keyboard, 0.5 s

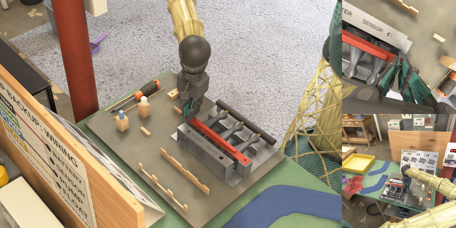R 72 1011 994, 0 100 1, -79 -1 61, 9. Camera 1108, 1 72 70, 100 -1 0

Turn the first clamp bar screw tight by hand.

> d4 s7 e46 x9
